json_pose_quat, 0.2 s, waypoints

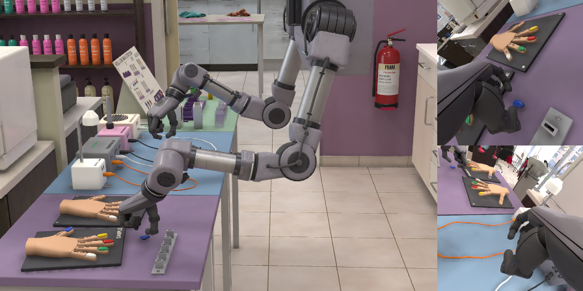R 502 -182 120, 1 12 -99, 79 60 8, 10, tips 16 29 109, 22 64 109, 5 43 74, -11 40 66, -27 38 59. L 533 316 19, 1 -1 -100, -84 54 -1, 17, tips 16 -25 108, 23 -69 109, 5 -43 74, -11 -40 66, -27 -38 59. Base. Camera 346 1871 739, -1 -95 -30, -100 2 -2
{"right": {"position": [0.502, -0.182, 0.120], "rotation": [0.020, -0.441, -0.896, -0.056], "gripper": 0.010, "thumb": [0.016, 0.029, 0.109], "index": [0.022, 0.064, 0.109], "middle": [0.005, 0.043, 0.074], "ring": [-0.011, 0.040, 0.066], "little": [-0.027, 0.038, 0.059]}, "left": {"position": [0.533, 0.316, 0.019], "rotation": [0.002, -0.478, 0.879, -0.004], "gripper": 0.017, "thumb": [0.016, -0.025, 0.108], "index": [0.023, -0.069, 0.109], "middle": [0.005, -0.043, 0.074], "ring": [-0.011, -0.040, 0.066], "little": [-0.027, -0.038, 0.059]}, "base": [0.000, 0.000, 0.000]}

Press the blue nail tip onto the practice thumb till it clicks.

{"right": {"thumb": [0.015, 0.029, 0.109], "middle": [0.005, 0.044, 0.074]}, "left": {"position": [0.534, 0.315, 0.020], "rotation": [-0.002, -0.367, 0.930, -0.007], "gripper": 0.016}}
